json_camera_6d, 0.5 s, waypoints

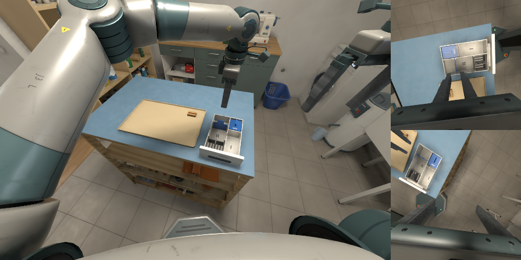R 375 -69 361, 0 65 76, 100 -7 6, 128. L 126 -120 551, 0 65 76, -30 73 -62, 29. Camera 528, 0 -64 -76
{"right": {"position": [0.375, -0.069, 0.361], "rotation": [-0.089, -0.760, 0.644, 0.996, -0.068, 0.057], "gripper": 0.128}, "left": {"position": [0.126, -0.120, 0.551], "rotation": [0.954, 0.232, -0.191, -0.300, 0.728, -0.617], "gripper": 0.029}}

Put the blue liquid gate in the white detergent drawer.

{"done": true}
